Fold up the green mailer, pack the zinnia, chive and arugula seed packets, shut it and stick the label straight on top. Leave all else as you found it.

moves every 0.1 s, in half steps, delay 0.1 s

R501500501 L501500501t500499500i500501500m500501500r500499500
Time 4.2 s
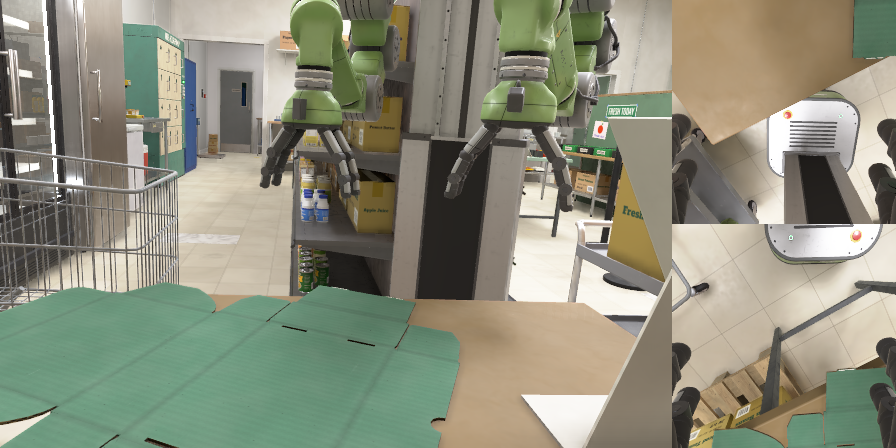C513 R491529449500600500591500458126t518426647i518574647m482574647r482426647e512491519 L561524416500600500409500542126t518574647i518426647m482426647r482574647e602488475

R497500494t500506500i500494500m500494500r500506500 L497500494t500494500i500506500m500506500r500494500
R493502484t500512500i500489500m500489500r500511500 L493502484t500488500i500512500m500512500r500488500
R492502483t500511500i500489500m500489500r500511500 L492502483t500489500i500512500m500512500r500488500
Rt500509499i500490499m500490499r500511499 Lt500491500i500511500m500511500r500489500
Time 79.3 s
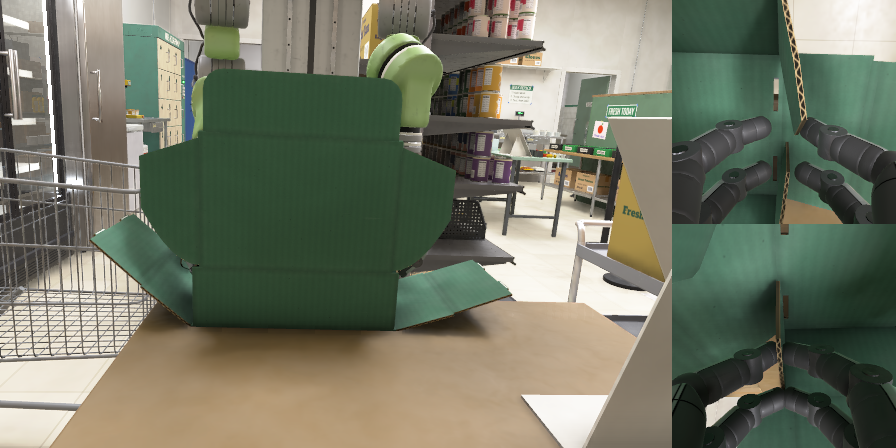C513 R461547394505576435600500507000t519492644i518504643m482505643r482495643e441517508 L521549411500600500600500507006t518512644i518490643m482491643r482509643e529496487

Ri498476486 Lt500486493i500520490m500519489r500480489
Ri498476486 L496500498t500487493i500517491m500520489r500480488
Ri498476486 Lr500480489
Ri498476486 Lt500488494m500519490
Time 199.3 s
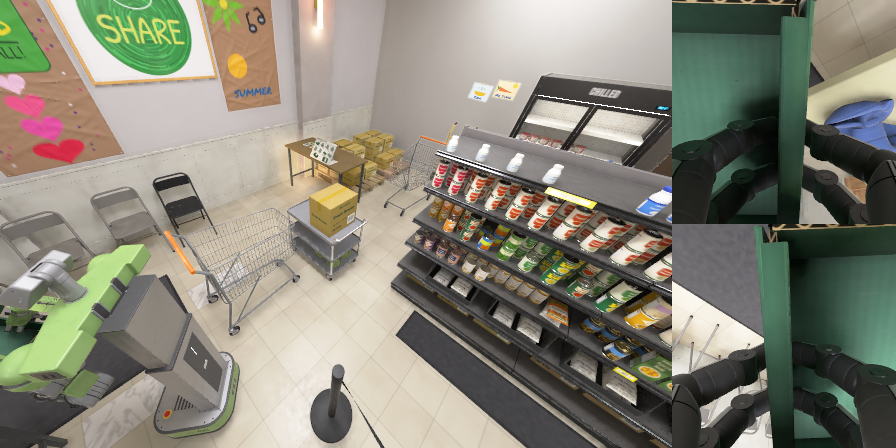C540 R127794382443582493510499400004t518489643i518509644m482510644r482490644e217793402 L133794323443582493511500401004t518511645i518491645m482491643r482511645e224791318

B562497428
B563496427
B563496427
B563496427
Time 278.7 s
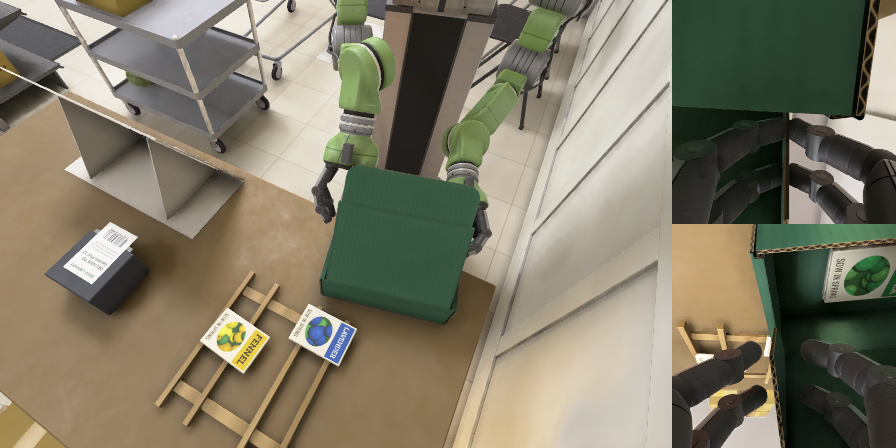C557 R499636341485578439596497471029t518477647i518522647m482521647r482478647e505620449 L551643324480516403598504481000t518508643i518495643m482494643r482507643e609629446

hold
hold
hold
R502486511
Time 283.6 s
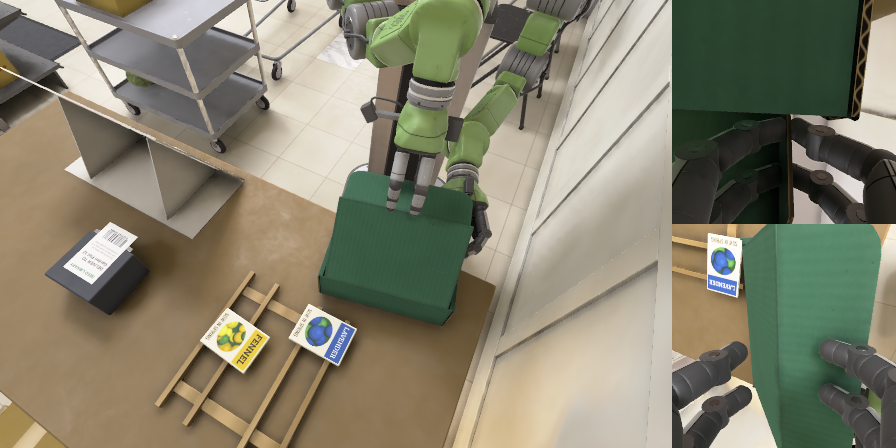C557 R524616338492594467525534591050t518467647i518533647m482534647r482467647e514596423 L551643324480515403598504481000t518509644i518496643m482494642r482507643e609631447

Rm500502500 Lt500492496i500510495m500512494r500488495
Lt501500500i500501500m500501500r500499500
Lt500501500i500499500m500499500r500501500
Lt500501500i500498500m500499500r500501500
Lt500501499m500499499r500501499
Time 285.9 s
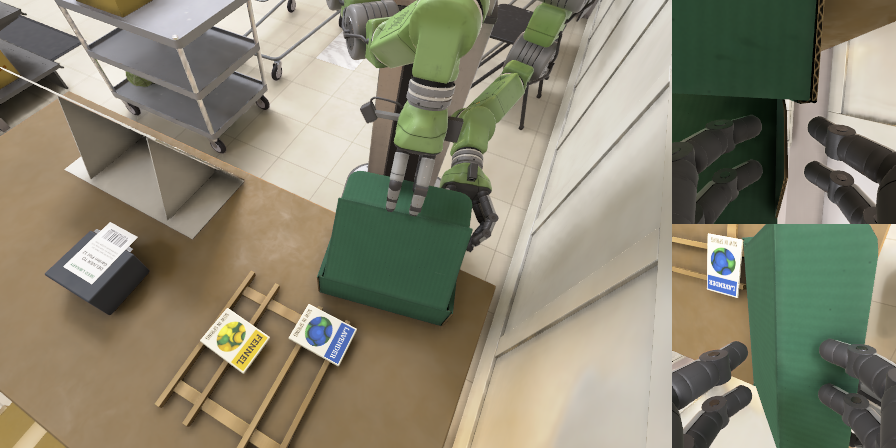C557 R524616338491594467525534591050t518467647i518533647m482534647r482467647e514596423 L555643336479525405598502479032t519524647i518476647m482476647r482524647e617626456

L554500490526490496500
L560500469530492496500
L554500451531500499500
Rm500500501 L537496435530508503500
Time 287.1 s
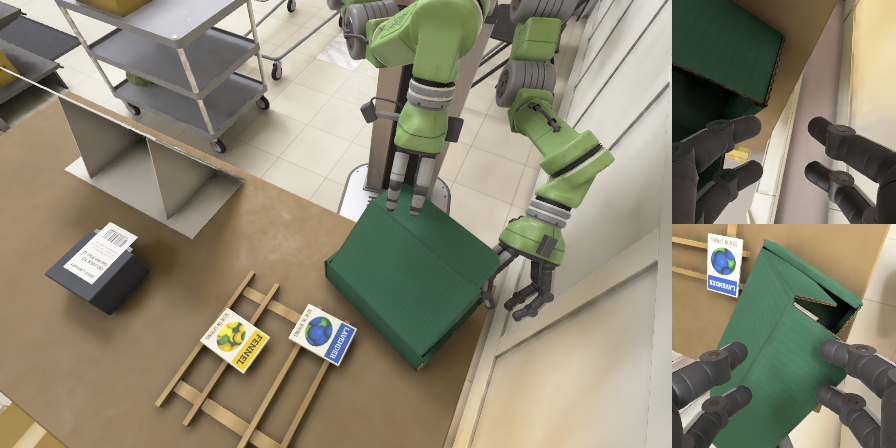C557 R524616338491594467525534591050t518467647i518533647m482532647r482467647e514596423 L564646299463572441592521467032t519524647i518476647m482477646r482524647e597619407

Rm500503500 L439522435525520506500m500499501
Rm500503500 L430524449523520505500
Rm500503500 L431524472521520505500m500499500
R499498504m500503500 L437522496519516504500t500501500i500499500m500499500r500501500
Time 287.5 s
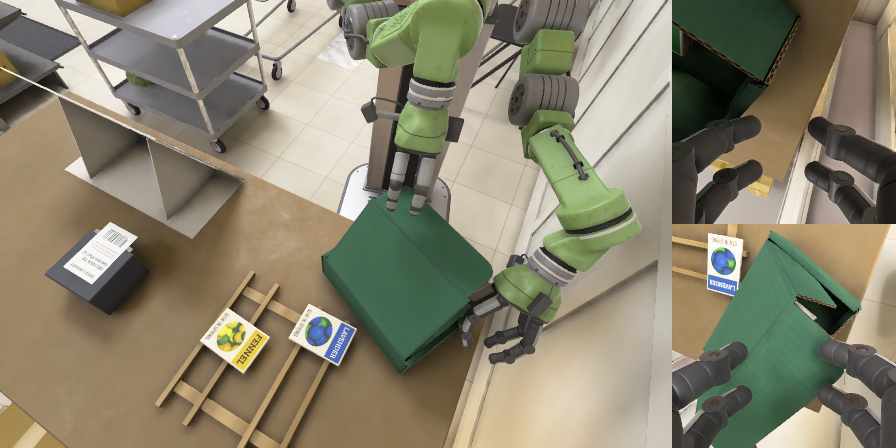C557 R524616338491594467525534591050t518467647i518533647m482533646r482467647e514596424 L554651287453578458586530460032t519524647i518476647m482476647r482524647e594611390

L443524516518514502500
L445528533516512502500i500496501m500499500
Rm500500501 L447524543514510503500i500495501r500501500
R500514502498502502500t500499500i500501500m500499500r500499500 L460516540510508502500i500495501
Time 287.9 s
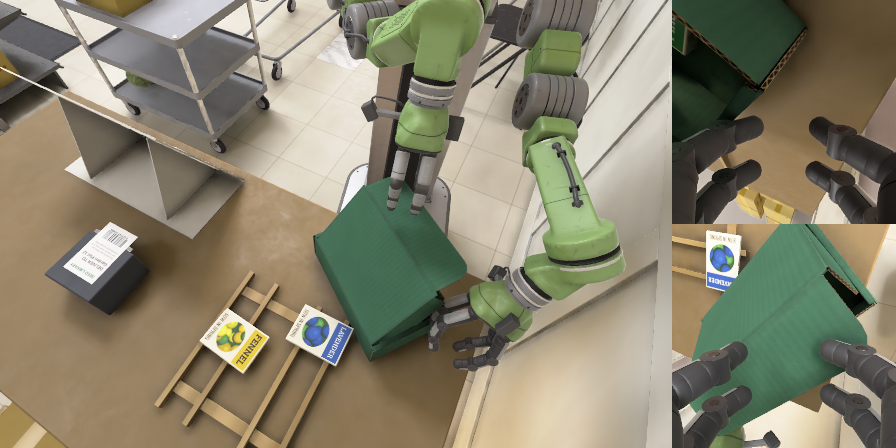C557 R524616338491594467524534591050t518467647i518533647m482535646r482467647e514596424 L542654289447581474580538454031t519525647i518478646m482475647r482525647e590605381

R498536508493508503500 L480508526506504501500i500494501
R498558508491508502500t500498500i500503500m500500499r500498500 Li500495501
R499570504491504502500 L499502506i500496501
R497570497489500504500i500503501m500501500
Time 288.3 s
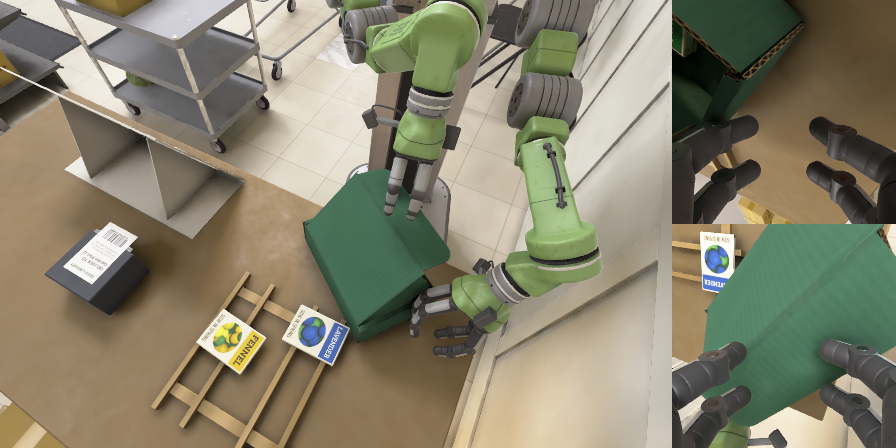C557 R524622339489593464528537589052t518466647i518534646m482534646r482466647e514600427 L537656294445581480578542454035t519525647i518473647m482475647r482525647e588605382

R494566490489500504500
R494562488498500500500 Li500500501
R496558491513500495500i500498500 Li500501500
R497550497513500495500i500496500 Li500502500
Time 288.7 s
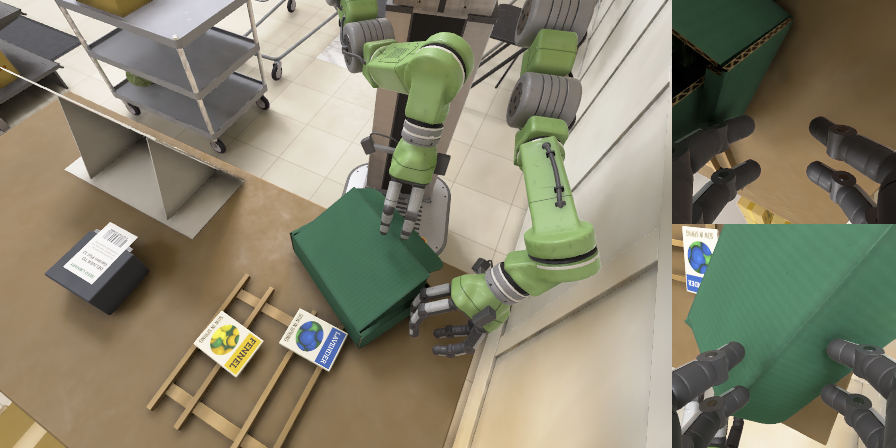C557 R524635337487591461528541587058t518465647i518539647m482535646r482465647e513608430 L536656294445581480578542454038t519525647i518471648m482475647r482526647e588606382

R499538504498500500500 Li500502499
R501524506i500495500 Li500503499
R501512506502498498500i500495500
R499506504513498495500i500495500
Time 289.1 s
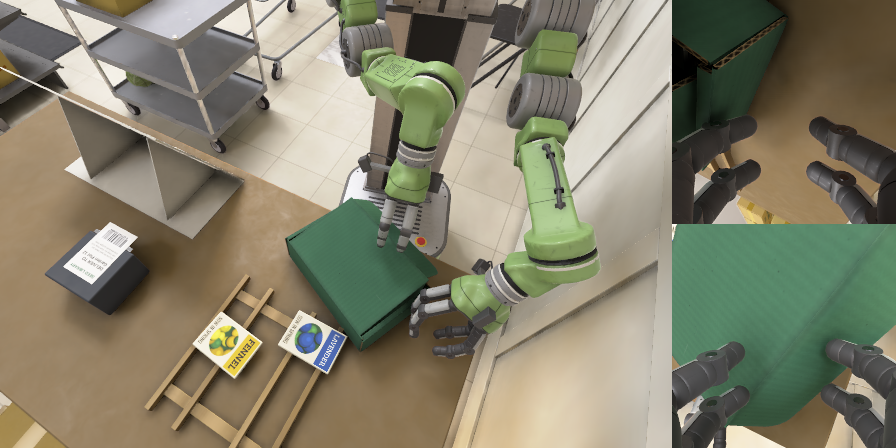C557 R524644337489593464528537588056t518465647i518537647m482535646r482465647e512610430 L536657294445581480578542454035t519525647i518474647m482475647r482526647e588606382

R500506502518500494500
R500506502520500492500t500497500i500501500m500502500r500497500
R500504502522500493500i500503500
R501504504522500493500t500495500i500507500m500505500r500495500
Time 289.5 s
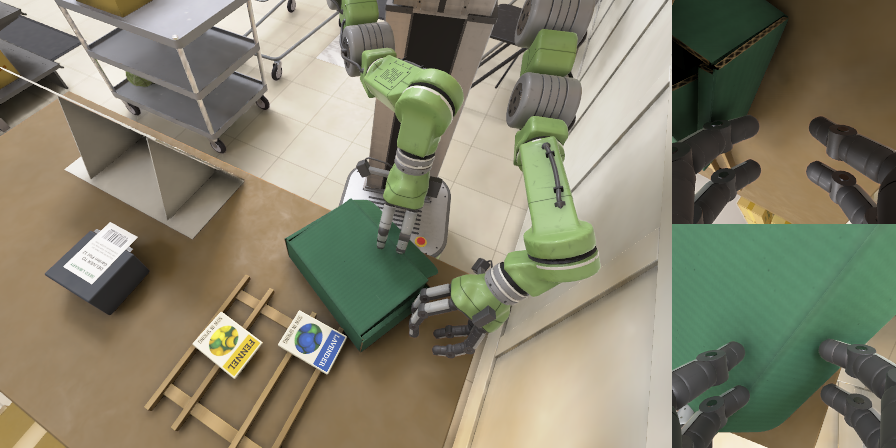C557 R524645338492597476529525592052t518465647i518533647m482536646r482465647e512606425 L536657294445581480578542454034t519525647i518474647m482475647r482526647e588606382

R501504506518500494500i500507500r500495500
R500504508515500495500t500496500i500506500m500504500r500494500 L500498502
R500506508513500497500t500496500i500505500m500504500r500493500
R501506506513500497500t500496500i500505500m500505500r500493500
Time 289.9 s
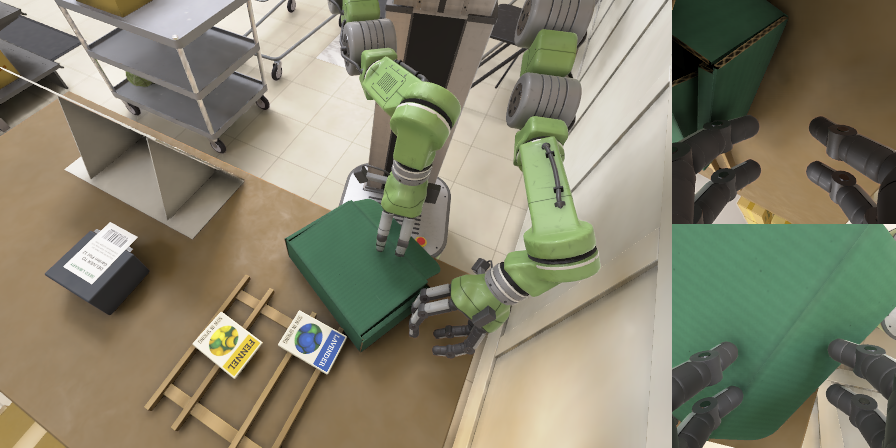C557 R524646339497599490530510595066t518459647i518541647m482540646r482458646e512601419 L536656294445581480578542454034t519525647i518474647m482475647r482526647e588606382

R501506506515500495500t500496500i500505500m500505500r500492500
R501506504513500495500t500496500i500505500m500505500r500493500
R501506504513500495500t500496500r500494500
R501508504511500496500i500503500m500503500r500495500
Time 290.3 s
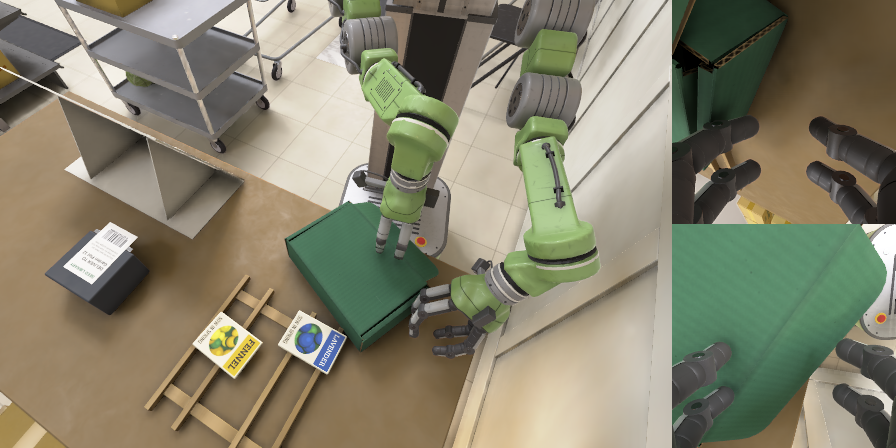C557 R525648340500600500530500595076t518454647i518546647m482546646r482452646e512598415 L536657294445581480578542454034t519525647i518474647m482475647r482526647e588606382

R499508504511500496500
R499510504511500496500
hold
R500512502r500498501
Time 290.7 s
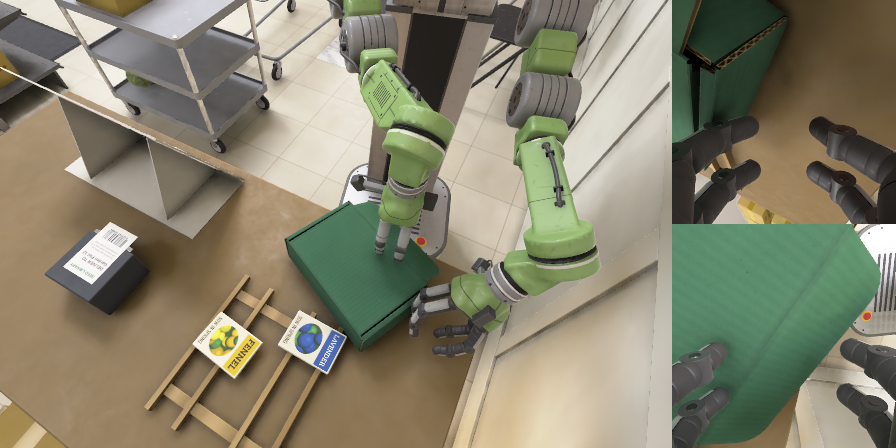C557 R525648340503600506530494595080t518452647i518548647m482548646r482450646e512596412 L536656294445581480578542454034t519525647i518474647m482475647r482526647e588606382

Rr500499501
Rr500499502
hold
Rt500499500r500499502
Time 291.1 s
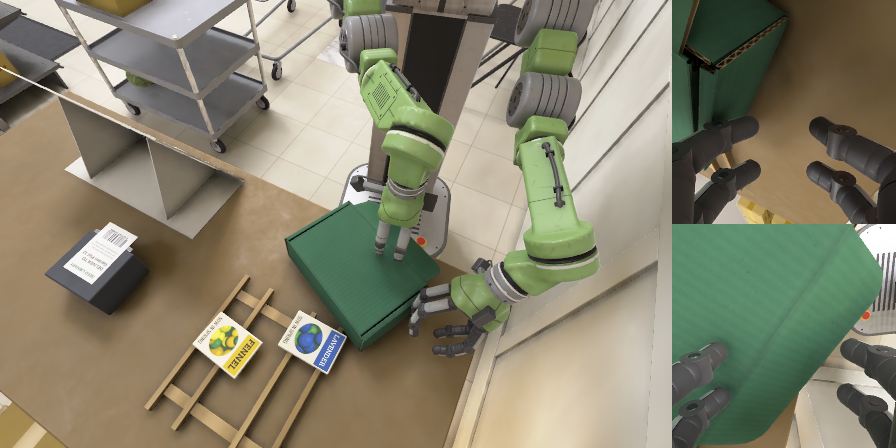C557 R525648340503600505530494595080t518453647i518548647m482548646r482450646e512596412 L536656294445581480578542454034t519525647i518474647m482475647r482526647e588606382

hold
hold
L500500498
Rr500499501
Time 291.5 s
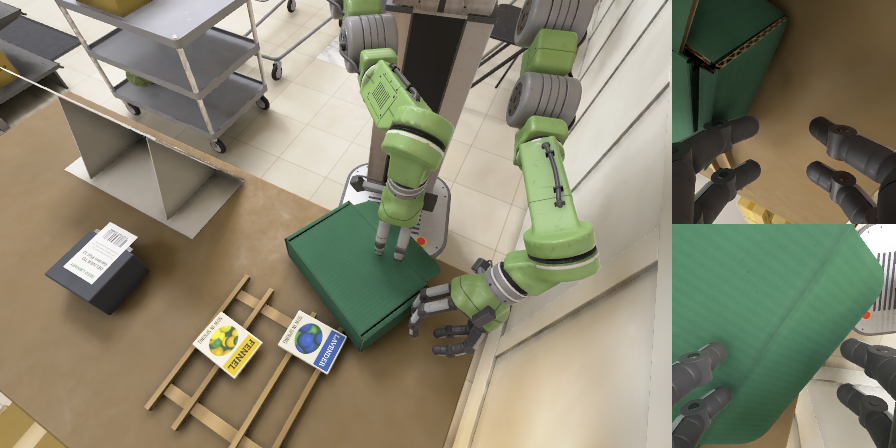C557 R525648340503600505530494595080t518452647i518548647m482548646r482451646e512596412 L536656294445581480578542454034t519525647i518474647m482475647r482526647e588605382

hold
hold
R501506504r500500502
R501500504
R499488504
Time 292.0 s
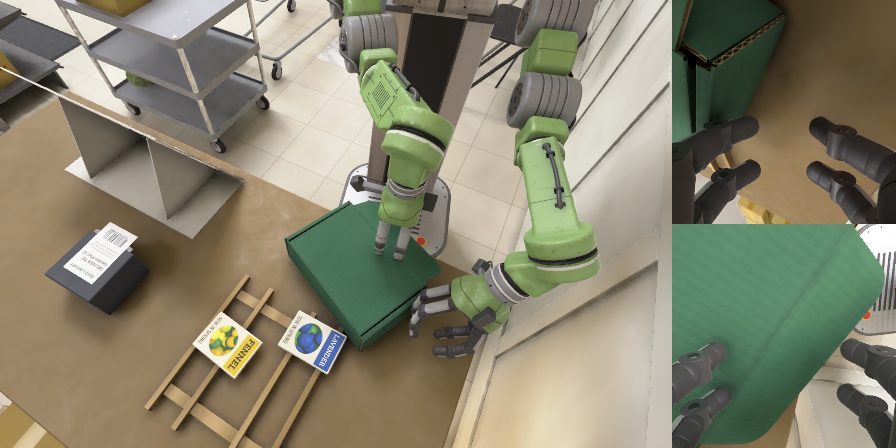C557 R525647340503600505530494595080t518452647i518548647m482548646r482451647e512596412 L536657294445581480578542454034t519525647i518474647m482475647r482526647e588605382

R499474504
R500458502r500501499
R501452504502500500500r500501499
R501466504
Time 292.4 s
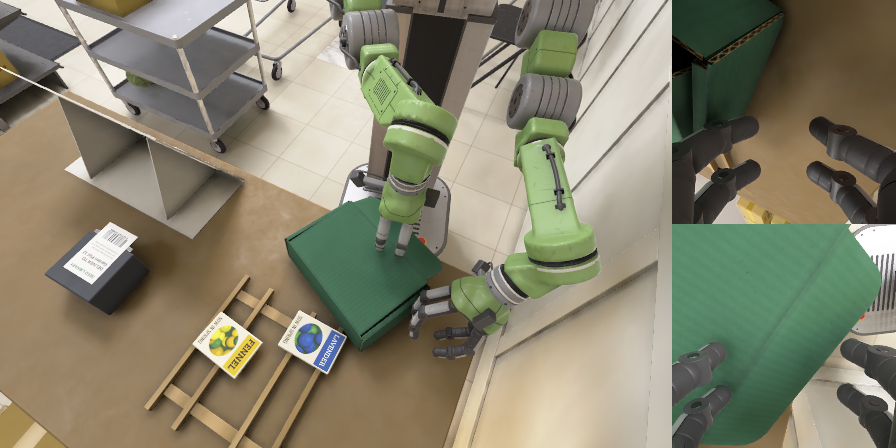C557 R525643340503600507530492595080t518452647i518548647m482548646r482451648e512593412 L536657293445581480578542454034t519525647i518474647m482475647r482526647e588606382

hold
Rr500500499
hold
hold
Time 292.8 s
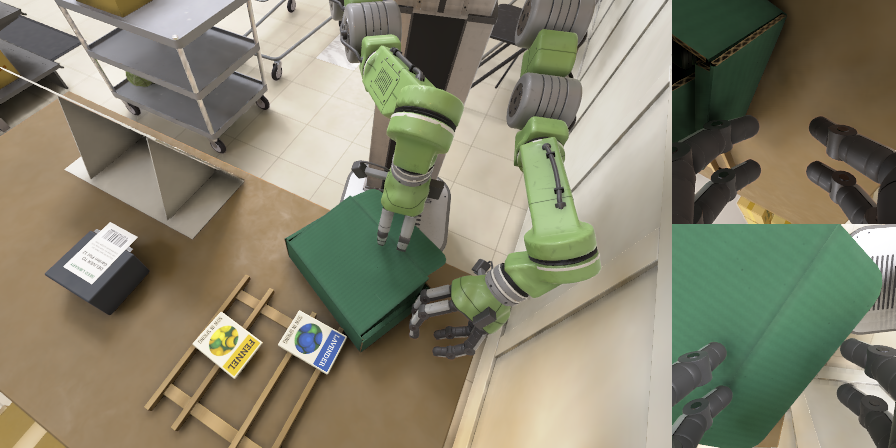C557 R525639340503600508530492595080t518452647i518548647m482548646r482452647e512590411 L536657293445581480578542454034t519525647i518474647m482475647r482526647e588605382

hold
R493482496498508498500t500502500i500497500m500496500r500504500 L516492502502500509500
R486468489497516493500t500507500i500490500m500489500r500511500 L533486501504500517500t500501500m500499500
R479472475496526489500t500501500i500499500m500498500r500502500 L544474514509498525500
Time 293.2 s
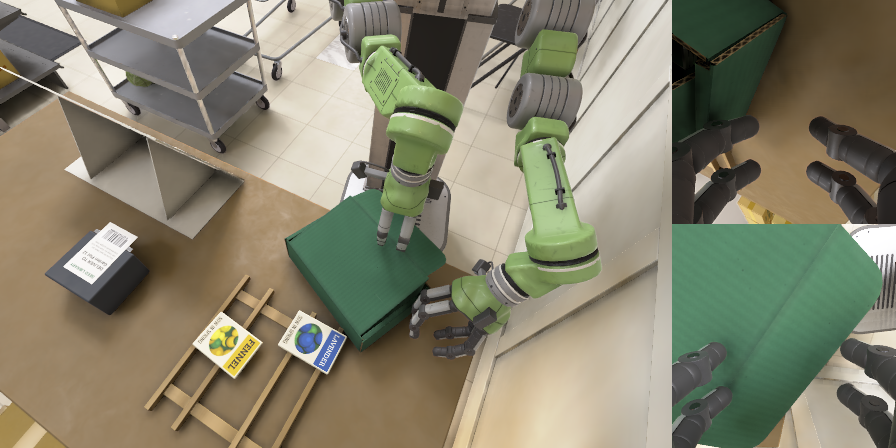C557 R524636340504600507534492594078t518453647i518547647m482546646r482453646e511588410 L538656293442579480577545455034t519525647i518474647m482475647r482526647e591606382

R473488465495532487500t500508499i500489499m500489499r500511499 L546462531509498531500
R466496459493536484500t500501500i500501500m500501500r500499500 L542458540510498535500
R464498461493536484500t501500500i500498500m500499500r500501500 L537462545512498536500i500499500r500501500
R463500465493536484500t500501500i500499500m500500501r500500501 L531468546512498536500
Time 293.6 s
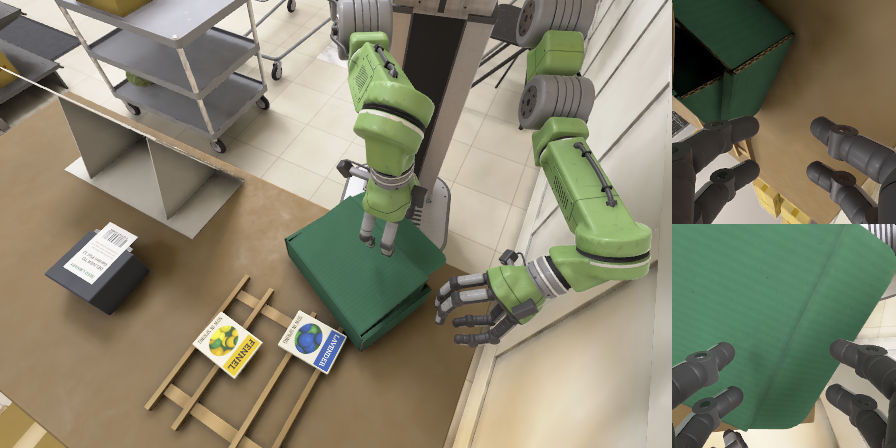C557 R518634332515599502553490584066t518458646i518540646m482539646r482460646e506586406 L547648299426565484565564460035t519526647i518474647m482474647r482526647e599609388

R463502465493536484500t500503500 L524476549512498536500
R463506465493536484500t500504500i500495500m500494500r500506500 L517484553512498536500
R463508465493536486500t500510499i500485498m500485498r500515498 L512490556512498536500t500501500m500499500
R463510465493536486500t500503500i500498500m500498500r500502500 L507498559510500535500
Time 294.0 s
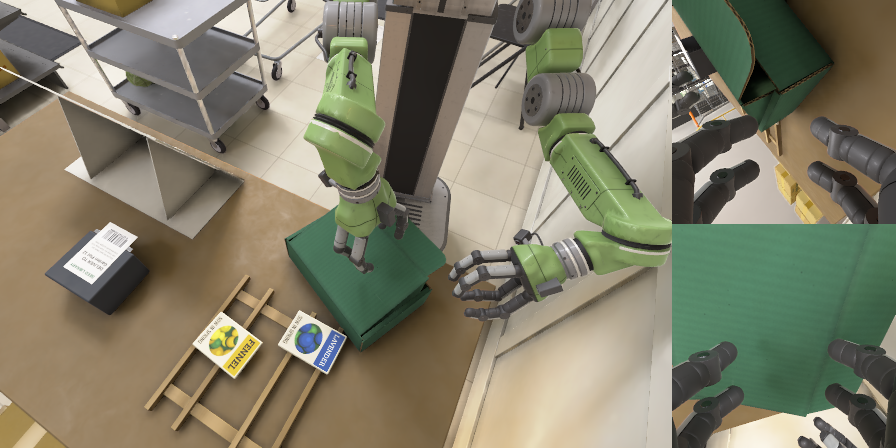C557 R511635323526596493572486568061t519461646i518537646m482537647r482463647e500587404 L551643309412546487548581467036t519526647i518474647m482474647r482526647e603614396

R463508465493536484500t500507499i500491499m500491499r500509499 L504508564510500535500
R465510465493536484500t500500501i500503501m500504501r500496501 L501518566510498535500
R467510464493536484500t500502500i500500501m500501500r500500501 L500524564512498536500t500501500i500499500m500499500r500501500
R467512464493536486500t500501501r500498501 L496524563512498538500
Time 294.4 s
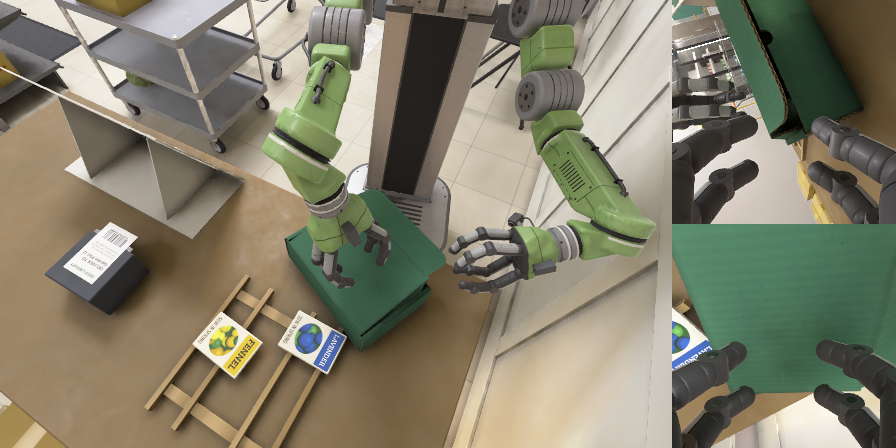C557 R504637315533593482585479548048t519467646i518531646m482531646r482469646e495589402 L552645322404524488527593474037t519527647i518473647m482473647r482526647e604619407

R467514464495536487500t500502500i500498500m500498500r500502500 L490522561510498537500
R467514464493536484500t500503500i500495499m500495500r500505499 L484516560510498535500
R467514466493536484500t500509498i500486497m500486497r500514497 L477510556510500535500i500499500r500501500
R469516466493536486500t500504500i500498500m500497500r500503500 L471508557510500535500
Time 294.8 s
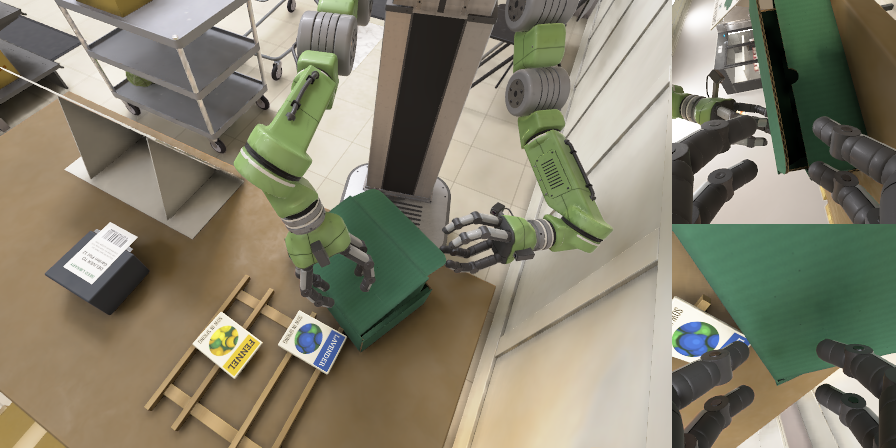C557 R498640307536588471592472528046t519469647i518530646m482530646r482470647e492590401 L550648333401503487505598481039t519528647i518473647m482472647r482527647e603623414

R469518466493538486500t500507499i500492498m500492498r500509498 L469508554511498533500
R469518466493538484500t500500501i500502501m500502501r500498501 L480504534508498520500
R470518469495534487500t500504499i500494499m500494499r500506499 L493500515
R482512481496522491500t500499501i500503502m500503502r500496502 L500498502500500502500
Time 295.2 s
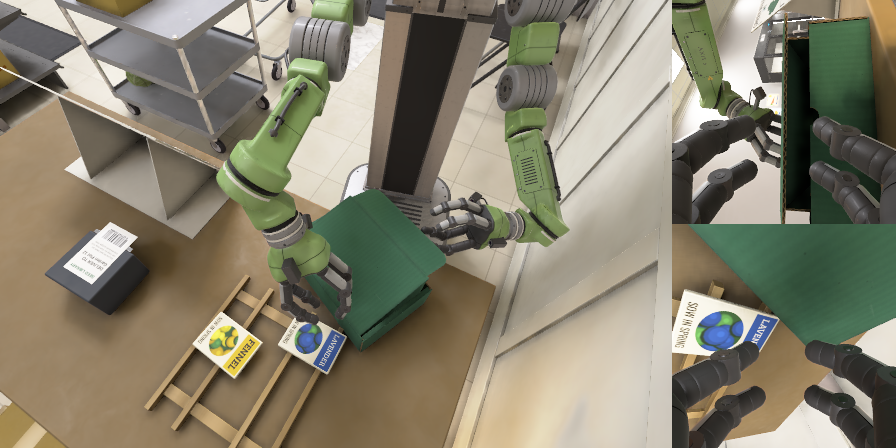C557 R491644299536582456592461502032t519475646i518523645m482523645r482478646e488592400 L544649343403483485484598488040t519528647i518472647m482472647r482528647e602626421

Rr500497501
Rt500498501
Rm500502500
R502498502i500501500
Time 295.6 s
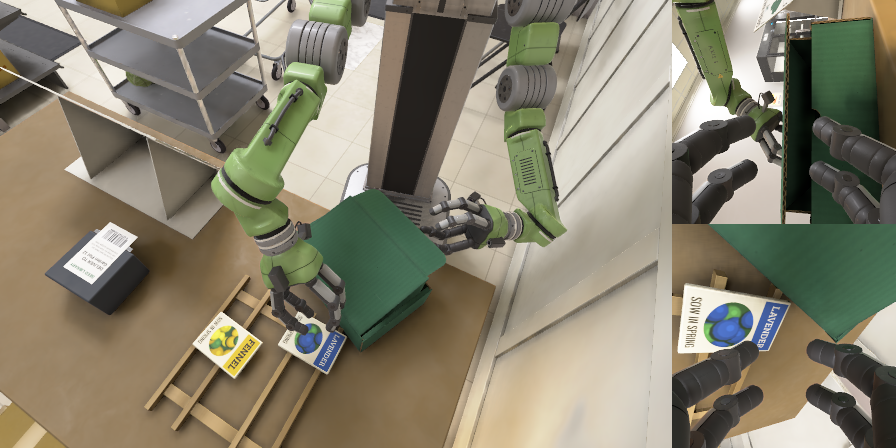C557 R489645297536581453591458497034t519475647i518524647m482525647r482476647e488593401 L544649343403482485484598488040t519528647i518472647m482472647r482528647e602626421

hold
L486496497t500495500i500505500m500505500r500495500
L464490488t500495498i500507498m500507498r500493498
L447486482500498500500t500498500i500502500m500502500r500498500
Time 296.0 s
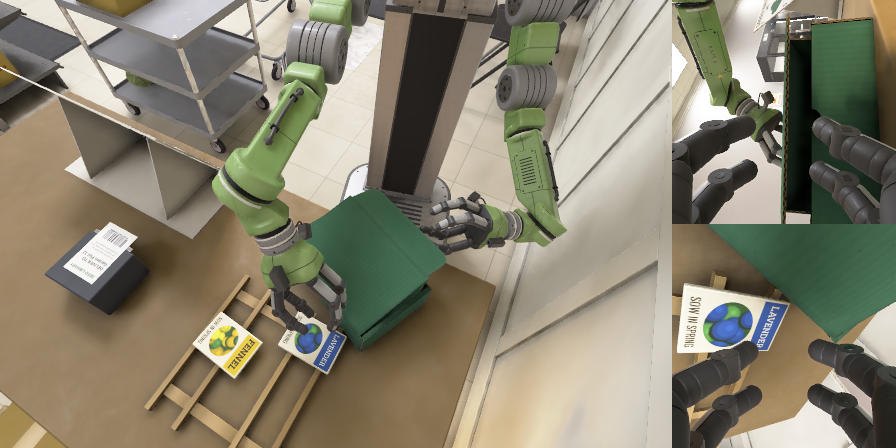C557 R489645297536581453591458497035t519475647i518525647m482525646r482475647e488593401 L544649342403482485484598488038t519527647i518473647m482473647r482527647e601626421

L439484478t500495500i500505500m500505500r500495500
L449488482t500497501i500503501
L474492490t500495500i500504500m500505500r500495500
Lt500497499i500504499m500504499r500496499
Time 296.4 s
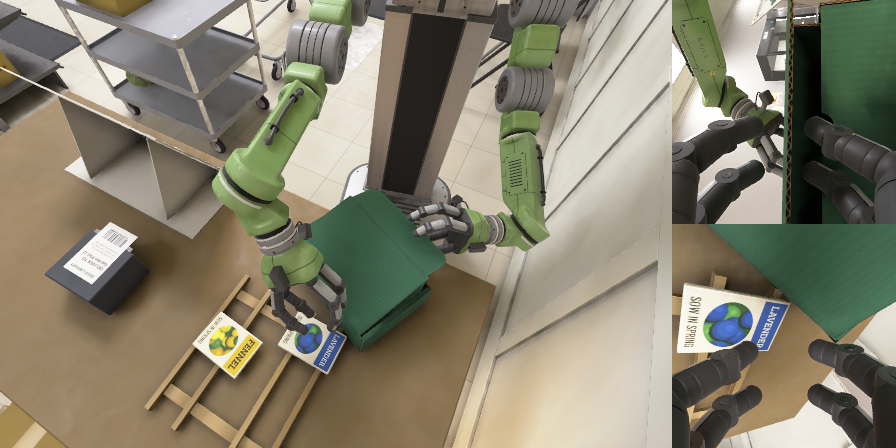C557 R489645297535581453591458497035t519475647i518525647m482525646r482475647e488593401 L532646338403482485484598488026t519521647i518478647m482479647r482521647e599626418

Lt500491497i500512496m500512496r500488496
Lt500496500i500504500m500504500r500496500
Li500502501m500502501r500498501
Lt500499502i500500502m500500502r500500502
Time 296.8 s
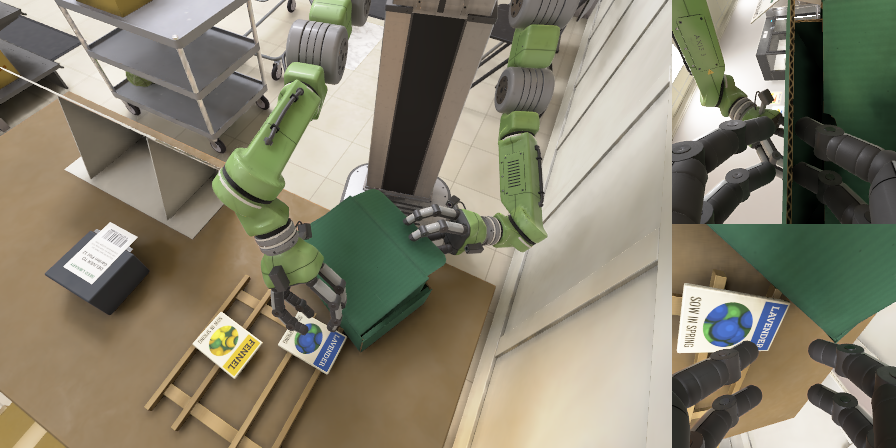C557 R489645297535581453591458497035t519475647i518525647m482525646r482475647e488593401 L532646337403482485484598488013t519514646i518485646m482486646r482514646e599625417

Lt500497501i500503501m500503501r500497501
Lt500495500i500504500m500504500r500496500
Lt500495500i500505500m500505500r500495500
Lt500495500i500505500m500505500r500495500
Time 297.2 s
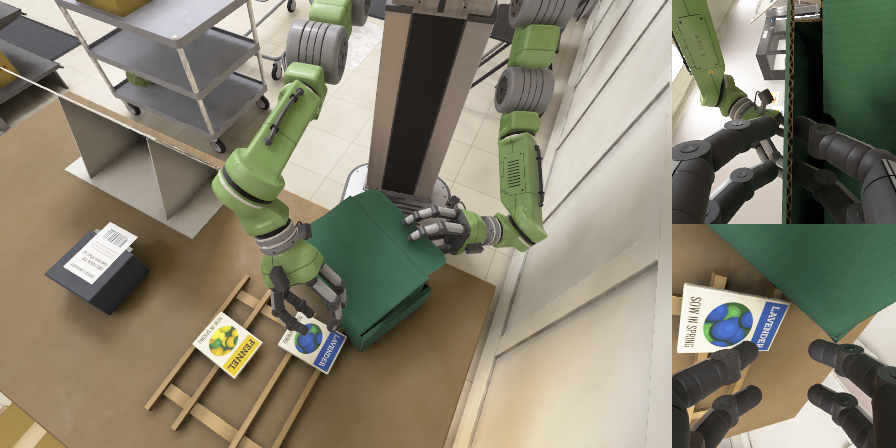C557 R489645297536581453591458497035t519475647i518525647m482525646r482475647e488593401 L531646337403482485484598488005t519510647i518489646m482490646r482511647e599625417

Lt500495500i500505500m500505500r500495500
Lt500499500i500505500m500501500r500495500
Lt500497498i500504498m500505498r500496498
Lt500491495i500512494m500514493r500488494
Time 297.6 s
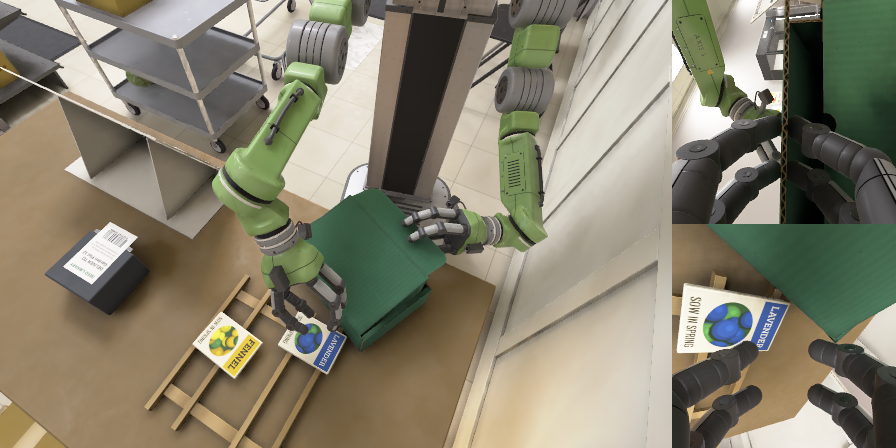C557 R489645297536581453591458497035t519475647i518525647m482525646r482475647e488593401 L532646337403482485484598488001t519508647i518492647m482491647r482508647e599625417

Lt500485492i500520489m500521489r500480489
Lt500484492i500522488m500523487r500478488
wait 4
L502500502
hold
hold
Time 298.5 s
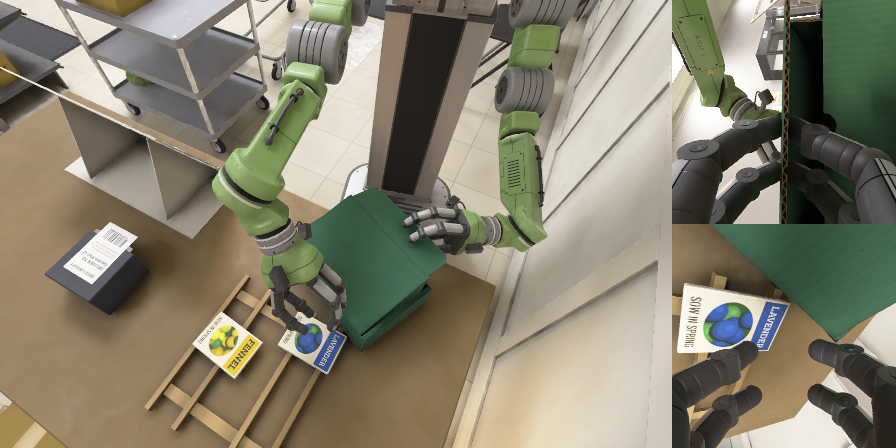C557 R489645297536581453591458497035t519475647i518525647m482525646r482475647e488593401 L531646337403482485484598488000t519506646i518493646m482493646r482506646e599625417

L505498507500494500500
L506498512500488500500
L506498518500482500500
L504498519500478500500
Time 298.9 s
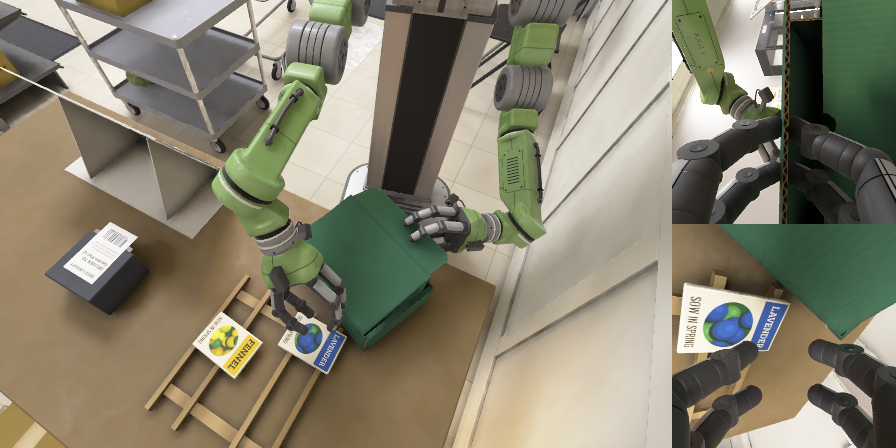C557 R489645297536581453591458497035t519475647i518525647m482525646r482475647e488593401 L532646339404482479485598487000t519506646i518493646m482493646r482506646e600626424

L503500521500474502500
L503498521500472502500
L503492521502470498500
L501482521505470497500
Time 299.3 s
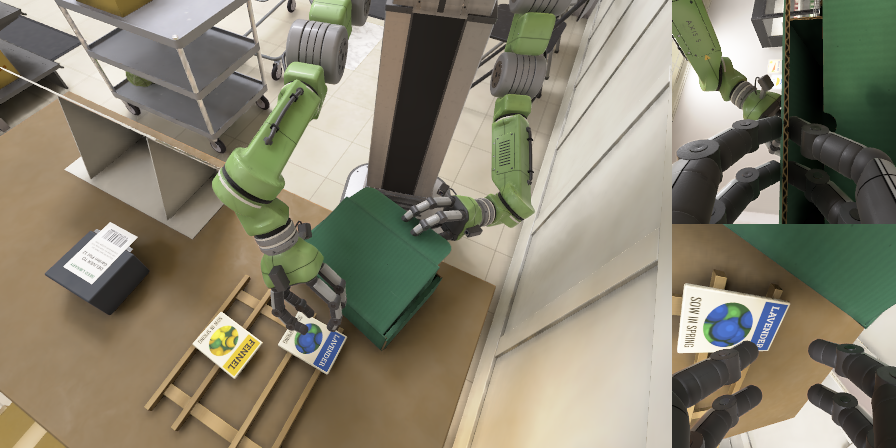C557 R489645297536581453591458497035t519475647i518525647m482525646r482475647e488593401 L533646342409482462487598485000t519506646i518493646m482493646r482506646e601626438

L499472520507470495500
L498466518512470494500
L497460514514470493500
L496460509513472495500
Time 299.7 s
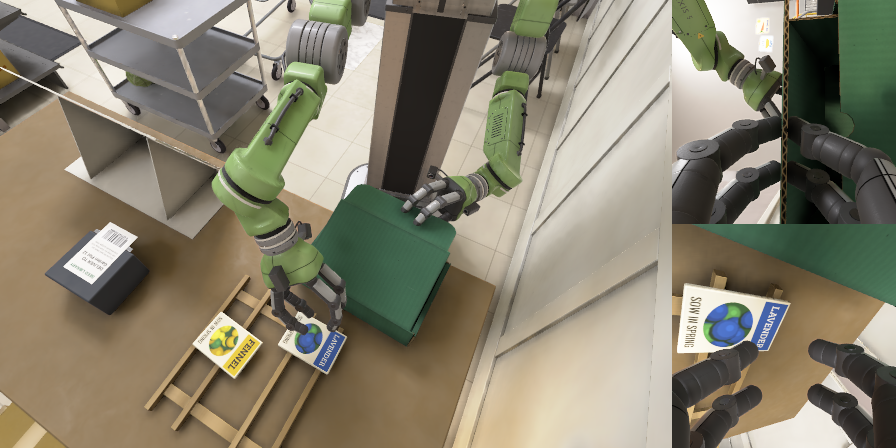C557 R489645297536581453591458497035t519475647i518525647m482525646r482475647e488593401 L533640345419490443495599490000t519506646i518493646m482493646r482506646e606621452

L495460505513474495500
L495462503513476495500
L497462497513480495500
L496464491513486497500
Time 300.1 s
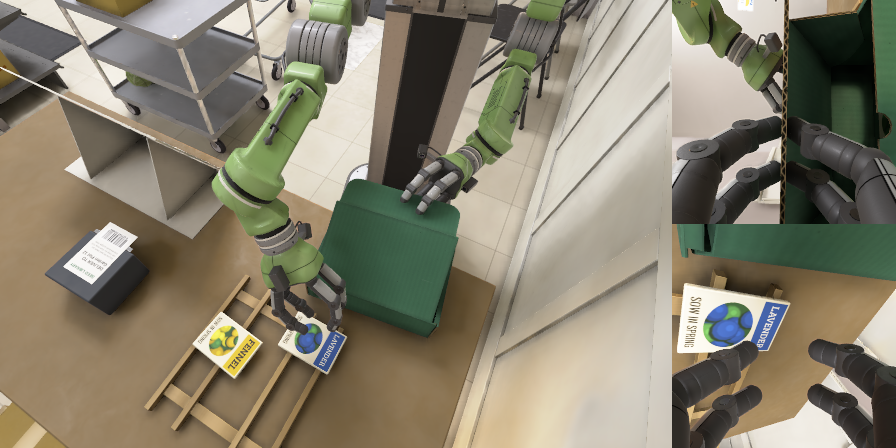C557 R489645297536581453591458497035t519475647i518525647m482525646r482475647e488593400 L532633346430499429500600499000t519506646i518493646m482493646r482506646e613615456

L496470489511492498500
L498478491509496498500
L499488496
hold
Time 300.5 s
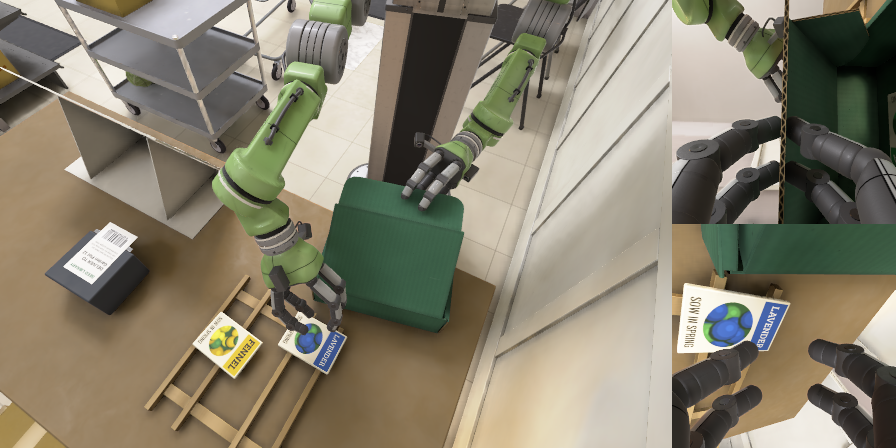C557 R489645297536581453591458497035t519475647i518525647m482525646r482475647e488593400 L531627343434506426502600507000t519506646i518493646m482493646r482506646e612607454

hold
Lt500489495i500517492m500517492r500484492
Lt500496499i500506498m500506498r500494498
Lt500501500i500499500m500499500r500501500
Lt500501500m500499500r500501500
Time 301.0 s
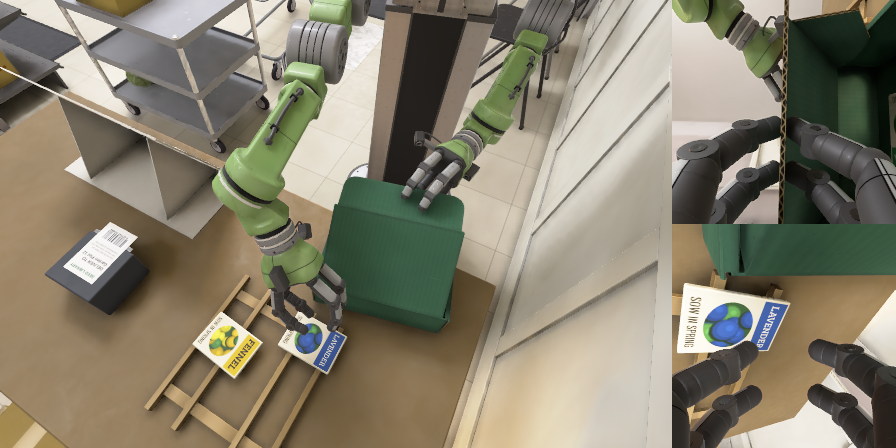C557 R489645297536581453591458497035t519475647i518525647m482525646r482475647e488593401 L531627343434506426502600507000t519507647i518492647m482492647r482507647e612607454

Lt500502499i500499499m500498499r500501499
Lt500502499i500498499m500498499r500502499
Lt500506500i500495500m500495500r500506500
Lt500510500i500490500m500491500r500511500
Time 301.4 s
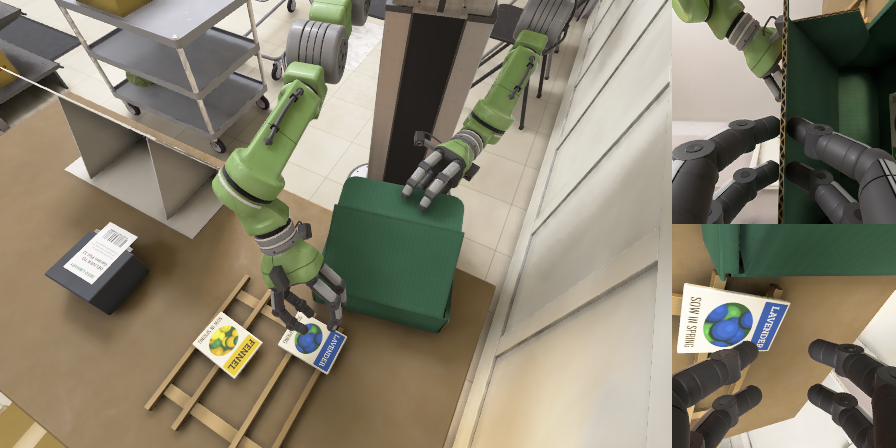C557 R489645297536581453591458497035t519475647i518525647m482525646r482475647e488593401 L531627343434506425502600507003t519509646i518490646m482490646r482510646e612607454

Lt500508501i500492501m500492501r500509501
hold
Lt500503500i500497500m500496500
Lt500505500i500495500m500495500r500504500
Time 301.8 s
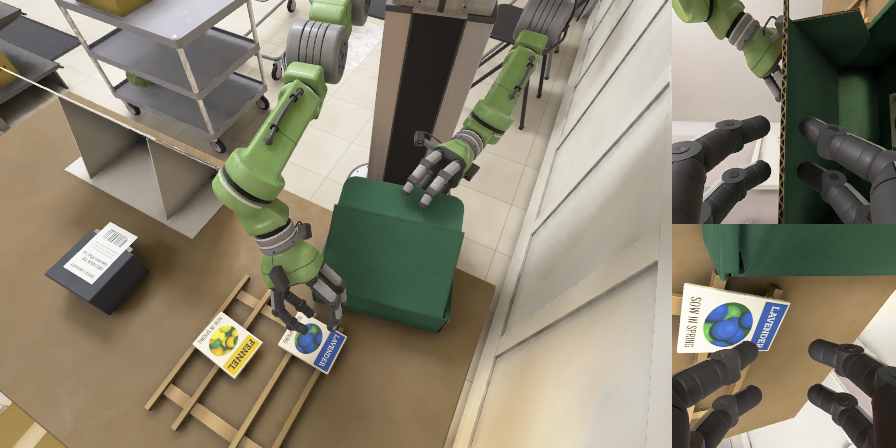C557 R489645297536581453591458497035t519475647i518525647m482525646r482475647e488593401 L531627343434506425502600507021t519518647i518482647m482482647r482519647e612607454

hold
hold
Lt500502500i500498500m500497500r500503500
L502498502t500503500i500497500m500496500r500504500
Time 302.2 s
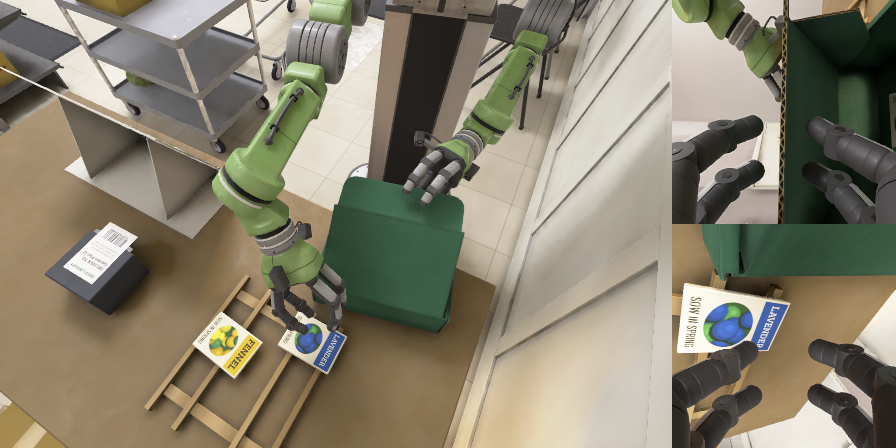C557 R489645297536581453591458497035t519475647i518525647m482525646r482475647e488593401 L531627343434506425502600507030t519523647i518477647m482477647r482523647e612607454

Li500497500
hold
L501498504500502500500t500502500i500497500m500498500r500502500e500504502
L506492512506502499500t500502500m500498500r500502500e504498509
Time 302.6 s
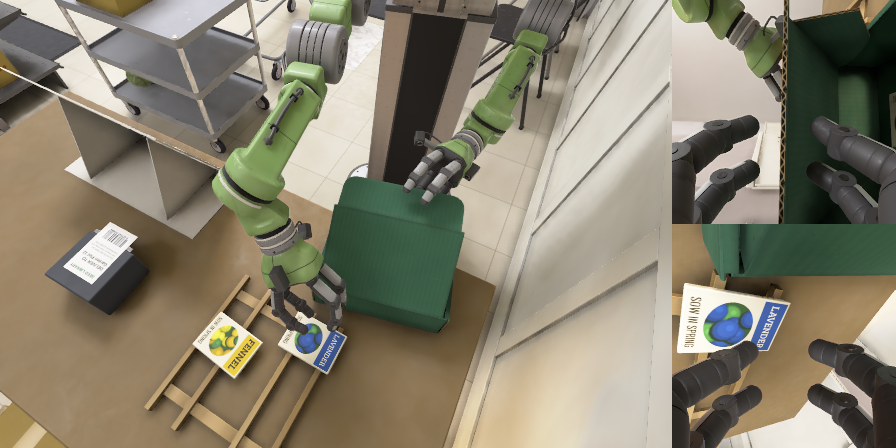C557 R489645297536581453591458497035t519475647i518525647m482525646r482475647e488593401 L531627343433506426502600507036t519526647i518474647m482474647r482526647e612607454

L510488521513504497500t500502500r500502500e510496521
L515486526515502495500e511504525
L518490527515500495500
L525488534511500496500
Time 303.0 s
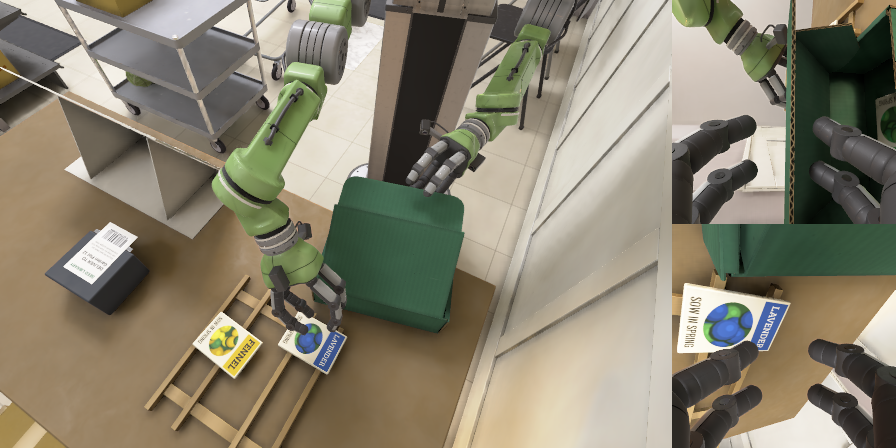C557 R489645297536581453591458497035t519475647i518525647m482525646r482475647e488593401 L533625347432514428504599515039t519528647i518472647m482472647r482528647e614607458

L529486546t500501500i500499500m500499500r500501500
L515482540510498494500
L501474521517496489500
L495468503524490485500i500499500m500499500
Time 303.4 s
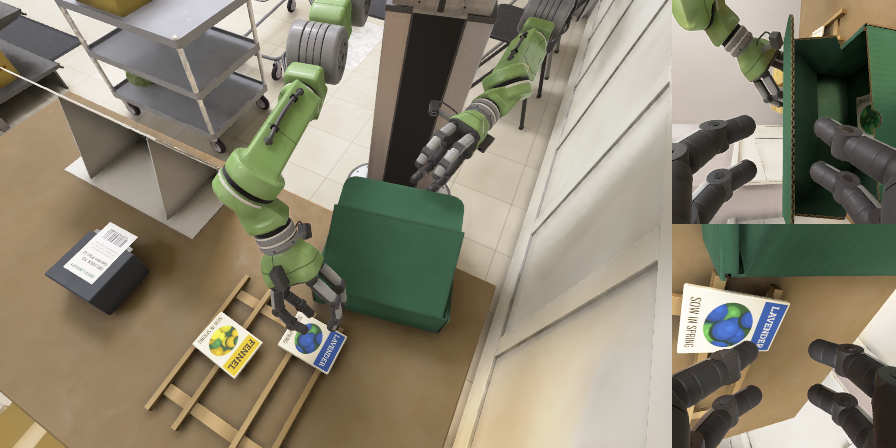C557 R489645297536581453591458497035t519475647i518525647m482525646r482475647e488593400 L537622355434522429508597522041t519529647i518472647m482472647r482528647e619609465

L495468497529488482500
L494466492529486482500t500501500i500499500m500499500r500501500e480504444
L491464488529488482500e464508432
L489466483529488480500t500501500i500499500m500499500r500501500e448508422
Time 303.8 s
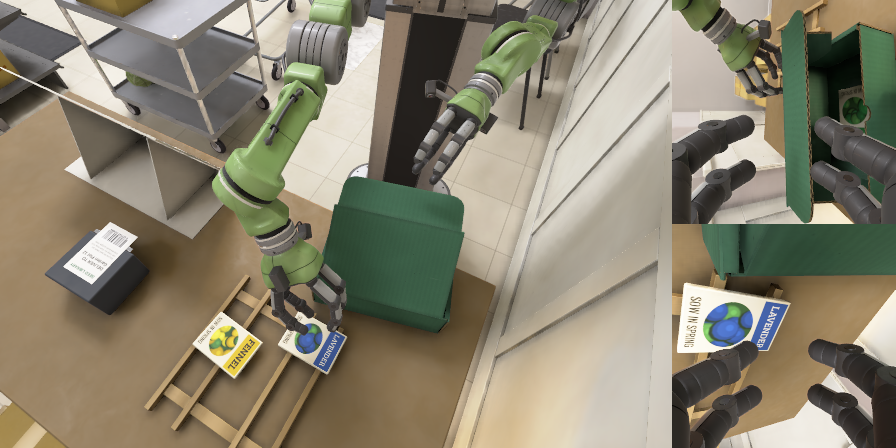C557 R489645297536581453591458497035t519475647i518525647m482525646r482475647e488593400 L536615353445546431518588544042t519529647i518471647m482471647r482529647e616610454

L488470481531488480500t500501500i500499500m500499500r500501500e435500415
L486478480531488480500t500501500i500499500m500498500r500501500
L486486478529488480500i500499500m500499500r500501500
R501504504 L486494478529490480500t500501500i500498500m500499500r500502500e433476423
